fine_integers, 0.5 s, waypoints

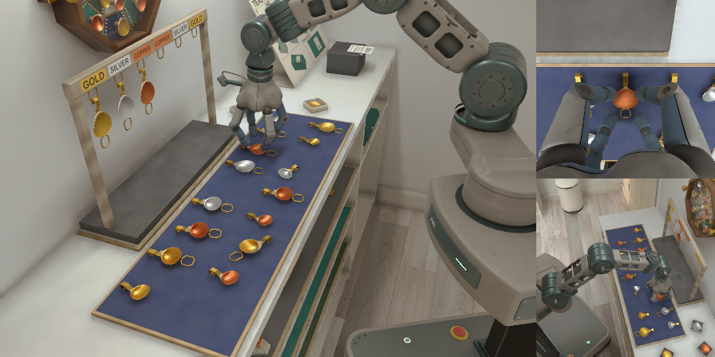R 443 -418 50, 5 -2 -100, -97 -26 -4, 49, tips 0 -33 158, 34 0 158, 0 34 157, -34 0 158. Base. Camera 557 597 631, -11 -82 -57, -99 15 -2
44266,-41783,4951,-24835,19068,-793,4866,0,-3345,15766,3374,0,15780,0,3421,15745,-3415,0,15764,0,0,0

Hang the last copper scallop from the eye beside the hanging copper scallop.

44183,-41770,3148,-24831,19065,-804,3056,0,-2566,15607,2419,0,15578,0,2571,15542,-2566,0,15562,0,0,3
